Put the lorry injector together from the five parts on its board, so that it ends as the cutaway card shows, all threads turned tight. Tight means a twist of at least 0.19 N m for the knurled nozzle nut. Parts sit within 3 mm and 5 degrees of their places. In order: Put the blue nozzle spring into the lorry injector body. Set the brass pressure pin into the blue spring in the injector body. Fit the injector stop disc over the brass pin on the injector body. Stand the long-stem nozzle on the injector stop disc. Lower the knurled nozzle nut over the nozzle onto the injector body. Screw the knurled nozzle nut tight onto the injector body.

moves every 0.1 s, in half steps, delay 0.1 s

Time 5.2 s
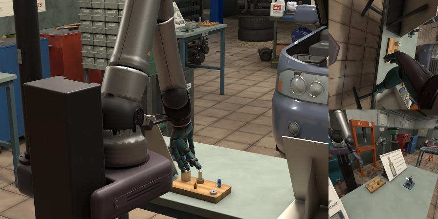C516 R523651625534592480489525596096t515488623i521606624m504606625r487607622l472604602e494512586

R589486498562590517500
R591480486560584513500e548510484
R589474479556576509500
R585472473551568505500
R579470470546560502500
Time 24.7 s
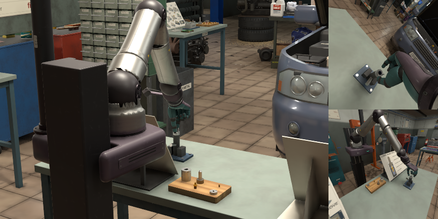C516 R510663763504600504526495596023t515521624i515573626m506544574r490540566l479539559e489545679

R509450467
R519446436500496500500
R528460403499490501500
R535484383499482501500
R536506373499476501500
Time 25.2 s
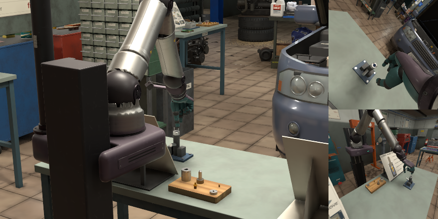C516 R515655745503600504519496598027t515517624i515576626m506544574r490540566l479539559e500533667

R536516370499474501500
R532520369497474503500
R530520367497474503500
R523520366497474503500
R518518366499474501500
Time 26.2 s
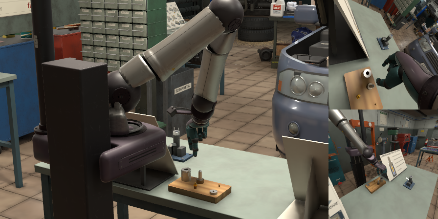C516 R523663688501600501481499598027t515517624i515576626m506544574r490540566l479539559e542540610

R505540395499482501500
R503546432
R499542466
R498528490499498501500
hold
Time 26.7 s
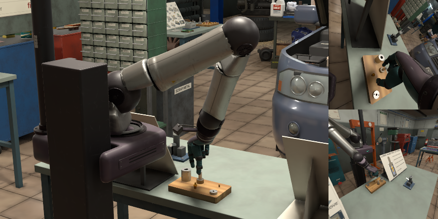C516 R524672674500600501473500596027t515517624i515576626m506544574r490540566l479539559e548551595

hold
hold
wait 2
R497500500
hold
R497500500
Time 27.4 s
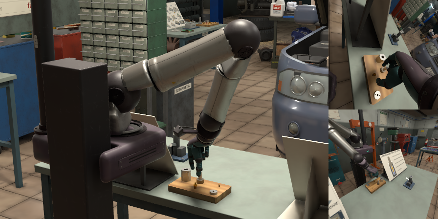C516 R524672674500600500473500596027t515517624i515576626m506544574r490540566l479539559e548552595

hold
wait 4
R497514497t501507500i500495500
R497528497
R497544497t500506500i500495500
R499548499t500505500i500494500
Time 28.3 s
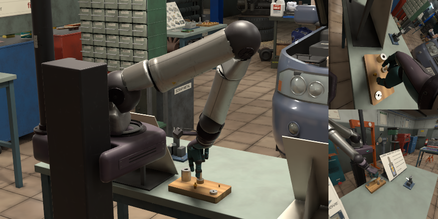C516 R524676674500600500473500596020t515523624i515573626m506544574r490540566l479539559e550555597

R497546497i500494500
R497538497t500504500i500494500
R499524499t500504500i500494500
R499514499t500505500i500494500
Rt500504500i500494500
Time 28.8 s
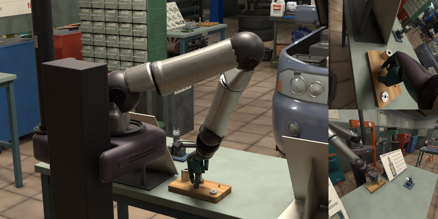C516 R524685674500600500473500596009t515530625i516563626m506544574r490540566l479539559e552561600

Rt499505500i500494500
Rt500505500i501494500
Rt500505500i501493500
Rt500502499i500496499
Rt501506498i501493497m500500498r500500499l500500499
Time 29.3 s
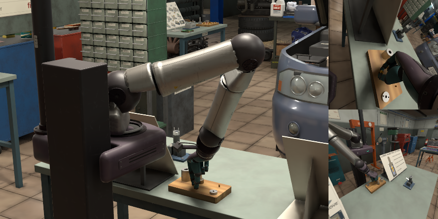C516 R524685674500600500473500596002t515534625i516558627m506544574r490540566l479539559e552562600

Rt501510497i502490496m501500497r500500497l501500497
Rt501510497i502492497
Rt501511497i501491497m500500497r500500497l501501497
Rt501507498i501493498m500500497r500500497l501500498
Rt501505499i500495499m500500497l500501498
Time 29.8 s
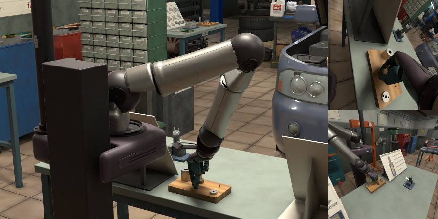C516 R524685674500600500473500596001t515534624i516557626m506544571r490540562l479539556e552562600

Rm500500497r500501498
hold
Ri501494498m500500499
hold
R499496499
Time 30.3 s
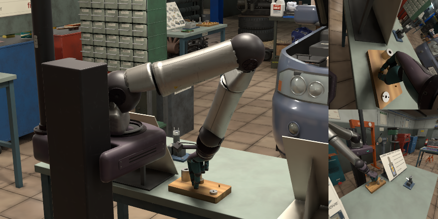C516 R524685674500600500473500596002t515534625i516557626m506544567r490541560l479540554e552562600

R497484500
R499468504
R499448524500502500500
R501436552500506500500
R503440588500512500500
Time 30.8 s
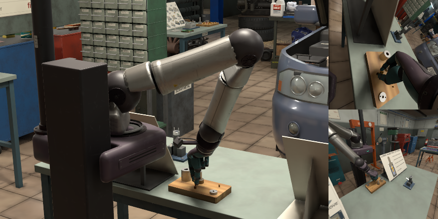C516 R524679676500600500473500596002t515533625i516557626m506544567r490541560l479540554e550555602

R504454613500518500500
R505464627500522500500
R505466630501524499500
R505466630501526499500
R503466629501526499500
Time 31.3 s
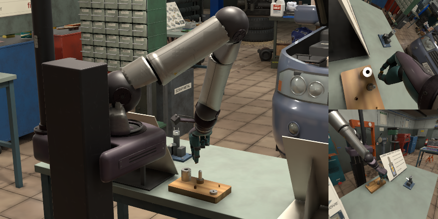C516 R526668705500600500490500600002t515534625i516557626m506544567r490541560l479540554e540543630

R492466629500524500500t501508498
R479464625500524500500i501493498r500501499
R465460623501524499500t502509497i501492497m500500498l500501499
R456458621500524497500t501510497i501491497r499501498l500501498
R452458619500524497500i501490497m500500497r499501498
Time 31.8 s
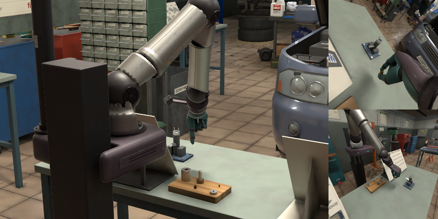C516 R522662731499600500508500600001t515534625i516557626m507544566r490542559l479541554e519537656

R451462618501524499500t501510497m500501498r500501498l500501498
R452476614501522499500m500501498r500501498
R456492606501518499500
R465504582
R477506555501506499500
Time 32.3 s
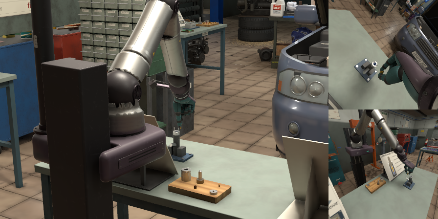C516 R512656758500600500524501597001t515535624i516557626m507545564r490543557l478542551e493539674

R491504524t501508498i501492497
Rt501505499i501494498m500500501l500499501
Ri501495498m500499502r500499502l501499502
R500498497m500499503r500499503
Rl501499502
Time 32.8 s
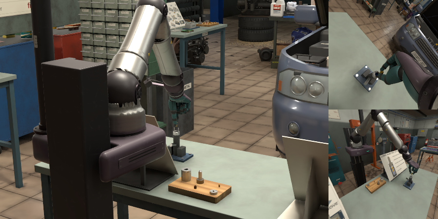C516 R510657763500600500526500597002t515534625i516557626m507544566r490542558l479541553e490541677

hold
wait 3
R501498496m500500501r500500501l500500501
R503498494
hold
hold
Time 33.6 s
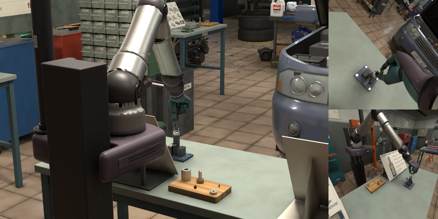C516 R510657763500600500526500597001t515534625i516557626m507544568r490542561l478540555e490541676

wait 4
R500498497501500499500
R497502497501500496500
R497506497503500494500
R497510497
R500510497
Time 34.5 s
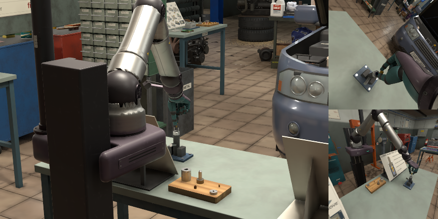C516 R510659763503600501526498597001t515534625i516557626m507544568r490542561l478540555e488542677

R500512497
R500512497
R500512497
R500510497
R500508497
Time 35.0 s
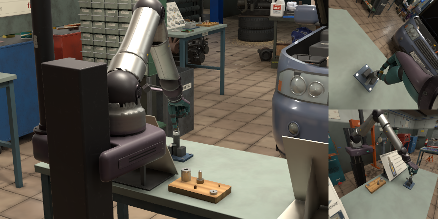C516 R510662763503600501526498597001t515534625i516557626m507544568r490542561l478540555e488544679

R500508497
R500506497
R500506497
R501504496
R501504496
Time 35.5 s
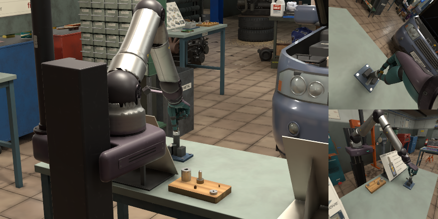C516 R510663763503600501526498597001t515534625i516557626m507544568r490542561l478540555e488545679

hold
R500500497
hold
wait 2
Rt501503499i500498499
Rt500499500i500499500
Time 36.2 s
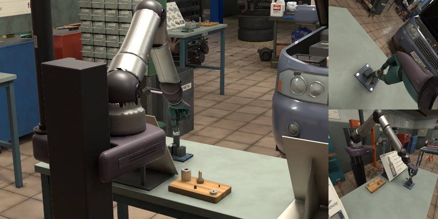C516 R510664763503600501526498597002t515534625i516557626m507544568r490542561l478540555e488545679

Rt500498500i500502500
Rt500496500i500504500
Rt500490499i499512499m500500502r500500501l500500501
Rt500491500i499512500r500499503l500499502
Rt500494500m500500502r500498503l501499503
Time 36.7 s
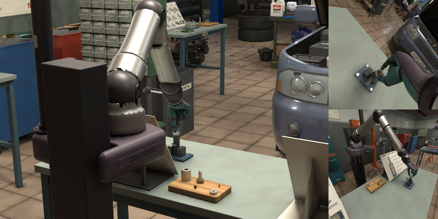C516 R510664763503600501526498597016t515525624i515567625m507544569r490541562l478540556e488545679

Ri500503500m500500502r500499503
Rm500500502r500500502
Rm500500502r500500502l500500502
Rm500500502
hold
Rm499500502
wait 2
R501484496t500489500i500511500m500500501
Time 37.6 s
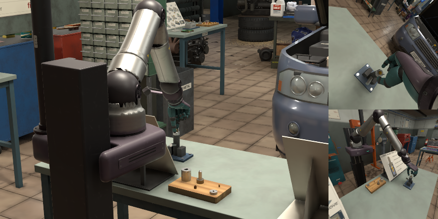C516 R510664763503600501526498597019t515523625i515571625m506544574r490540566l479539560e488545679

R504470487t500488500i500512500
R513460457
R521462424
R530474394499498501500
R536488378
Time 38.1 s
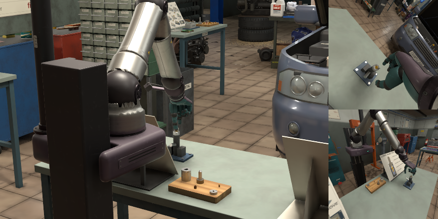C516 R514657749503600501525498597037t515511625i515582625m506544574r490540566l479539560e493536672

R538502371499496501500
R538508371
R536510370501496501500
R536510370
R536512370500496503500
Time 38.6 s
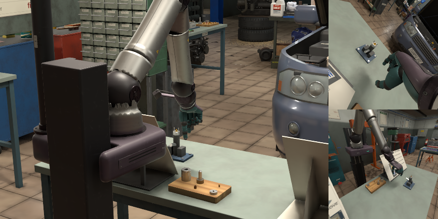C516 R521659723503600502523498597037t515511625i515582625m506544574r490540566l479539560e510529655

R538512371
R538512371
R538512371499498501500e575504395
R536512370499496501500e572508387
R538512368500496503500e566512379
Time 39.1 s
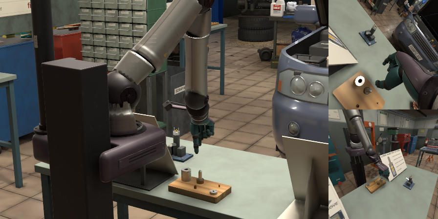C516 R530662691502600501521499598037t515511625i515582625m506544574r490540566l479539560e527528633

R536512370e556514372
R536514373500498503500e549520365
R533526386
R527538400500498500500
R517546434
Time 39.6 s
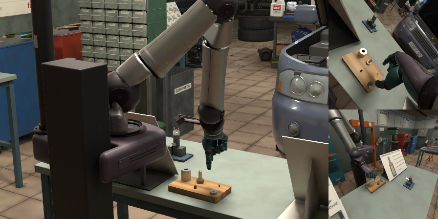C516 R538668665501600501519498598037t515511625i515582625m506544574r490540566l479539560e537533606

R509542467
R501526490
hold
hold
hold
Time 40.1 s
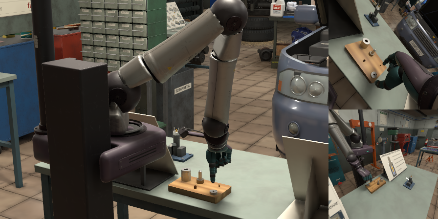C516 R538672663501600501519499598037t515511625i515582625m506544574r490540566l479539560e541538604

hold
hold
R497500500
R496500502
hold
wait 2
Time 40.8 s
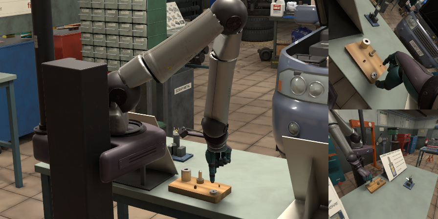C516 R538672663501600501519499598037t515511625i515582625m506544574r490540566l479539560e541538605

R499498499
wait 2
R499514499t500506500i500495500
R499532499
R499548499i500495500
R500554497t500504500i500495500
R499550499t500504500i500495500
R497542497500500500500t500504500i500495500
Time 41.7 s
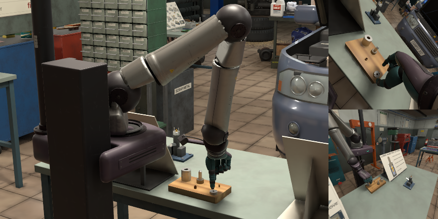C516 R538682663500600501519499598026t515518625i516575626m506544574r490540566l479539560e546547609

R497528497t500504500i499495500
R499516499t500504500i499495500
Rt500505500i500495500
Rt500505500i500494500
R499500499t500506500i500494500
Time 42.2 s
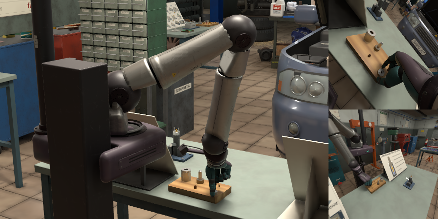C516 R538686663500600501519499598017t515523625i515568626m506544574r490540566l479539560e548551611

Rt500506500i500494500
Rt500507500i501494500
Rt500503499i500498499
Rt501507498i501494498m500500499l500500499
Rt501511497i501490497m500500497r500500497l500500497
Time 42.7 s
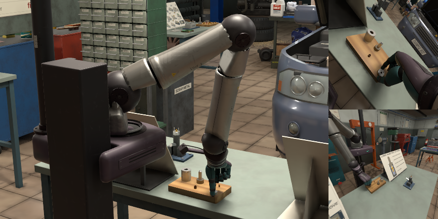C516 R538686663500600501519499598013t515525625i515563625m506544574r490540566l479539559e548551611

Rt501513497i501490497l501500497
Rm500500497r500500497
Rm500500497r500500497l501501497
Rm500500497
Rm500500497r500500497
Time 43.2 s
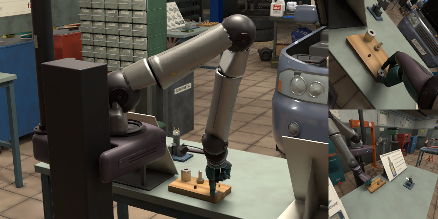C516 R538686663500600501519499598012t515526625i515562625m506544569r490540561l479540555e548551611

Rm500500497r500500497l500500498
hold
R499498499m500500497r500501498l500501498
R499486499
R499470504m500500497r500501498l500501499
R497446527500502500500
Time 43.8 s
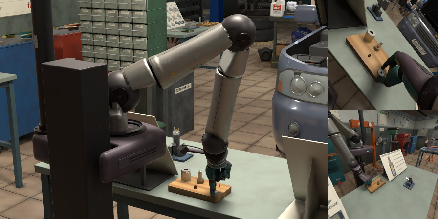C516 R538684663500600501519499598012t515527625i515562625m506544565r491541557l479541552e547549610

R494434554500508500500
R488442590500518500500i502490497m500501499r499501499l500501499
R486456615500528500500
R485468628500536500500
R487470632500540500500
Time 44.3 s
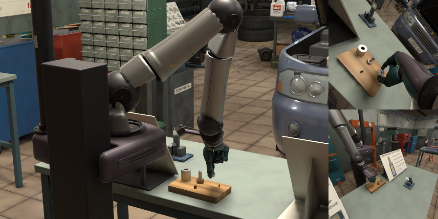C516 R537673680500600501531499595012t515527625i516562625m506545563r490542556l478542551e536537631

R486472629500542500500
R486470629500540497500
R481470630500540497500
R475470627500540497500
R469470613501538499500e345498599
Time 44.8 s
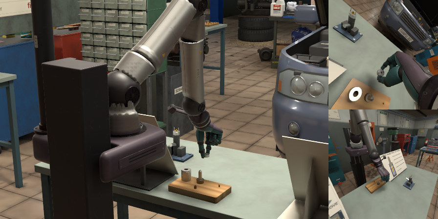C516 R533667712500600500561500579012t515527625i516562625m506545563r490542556l478542551e509532660

R465472596501532499500e340506584
R463476581500528500500e327518574
R466480566499524499500e314536568
R470482556500520500500
R474482552501518499500e285592549
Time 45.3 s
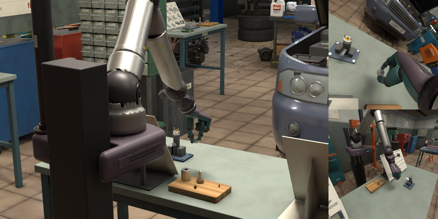C516 R526662731500600500577500564012t515527625i516562625m506545563r490542556l478542551e471537677

R474480552501516499500
R467476562501520499500
R458468584501528499500
R450472601501534499500
R445484607500532497500
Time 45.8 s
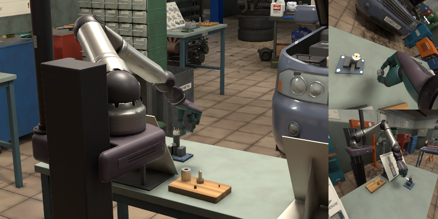C516 R519658745500600501586500551012t515527625i516562625m506545563r490542556l478542551e432567682

R451500591500524497500
R464508565501514499500
R479508538
R491504516t502512497i501490497r500501500
hold
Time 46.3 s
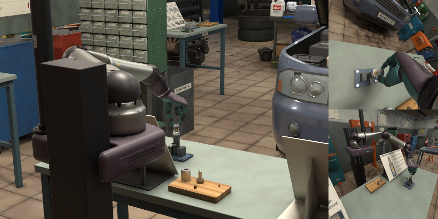C516 R510658763501600501592499539012t515527625i516562625m506545563r490542556l478542551e430582683

R501498499
hold
hold
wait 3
R503498494
hold
